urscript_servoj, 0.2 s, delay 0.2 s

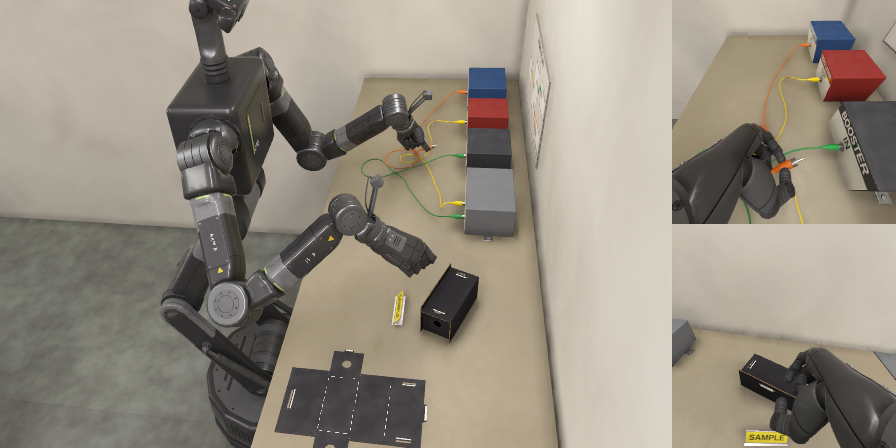R joints 20 46 -6 120 44 -82 55, 470 -289 173, 14 40 -91, 94 -34 0, 12, tips 17 28 106, 18 66 107, 6 44 74, -10 40 66, -22 39 60. L joints 20 10 -4 106 -19 -108 113, 491 323 74, 55 -11 -83, 25 -92 29, 1, tips 18 -36 106, 18 -57 108, 6 -45 62, -10 -43 56, -22 -42 51. Torso joints 373. Base. Camera 505 -1314 1112, -15 76 -63, 99 14 -7
servoj([0.3470, 0.8068, -0.1082, 2.0874, 0.7676, -1.4299, 0.9660]) # right
rq_move(224) # right
set_thumb([0.017, 0.028, 0.106]) # right
set_index([0.018, 0.066, 0.107]) # right
set_middle([0.006, 0.044, 0.074]) # right
set_ring([-0.010, 0.040, 0.066]) # right
set_little([-0.022, 0.039, 0.060]) # right
servoj([0.3562, 0.1676, -0.0711, 1.8574, -0.3287, -1.8789, 1.9662]) # left
rq_move(253) # left
set_thumb([0.018, -0.036, 0.106]) # left
set_index([0.018, -0.057, 0.108]) # left
set_middle([0.006, -0.045, 0.062]) # left
set_ring([-0.010, -0.043, 0.056]) # left
set_little([-0.022, -0.042, 0.051]) # left
set_torso([0.373])
set_base([0.000, 0.000, 0.0000])

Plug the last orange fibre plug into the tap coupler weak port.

servoj([0.3452, 0.8064, -0.1080, 2.0868, 0.7669, -1.4279, 0.9655]) # right
set_little([-0.021, 0.039, 0.059]) # right
servoj([0.3483, 0.0631, -0.1776, 1.8324, -0.2846, -1.8489, 1.9436]) # left
rq_move(255) # left
set_thumb([0.019, -0.049, 0.098]) # left
set_index([0.021, -0.044, 0.100]) # left
set_ring([-0.010, -0.043, 0.057]) # left
